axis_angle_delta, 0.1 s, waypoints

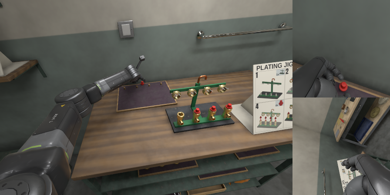R 410 -258 1339, 91 40 10, 40 -81 -43, 96, tips 15 -12 123, 21 106 124, 4 106 125, -13 107 122, -28 104 102. L 728 501 892, 65 -18 -74, -26 -96 1, 19, tips 15 -23 124, 16 -70 125, 6 -44 74, -10 -40 66, -22 -39 59. Base. Head 33 32. Camera 126 49 1315, 64 46 -61, 54 -84 -6

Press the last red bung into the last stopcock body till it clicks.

right position: 0.0 0.0 0.0; rotation: 0.98 0.08 0.19 0.1
left position: 0.8 0.9 -0.8; rotation: 0.34 -0.44 0.83 0.6; gripper: 1.8; thumb: 0.0 0.0 0.0; index: 0.0 0.1 0.0; middle: 0.0 0.0 0.0; little: 0.0 0.0 0.0
base: 0.0 0.0 -0.1
head: -0.1 -0.1
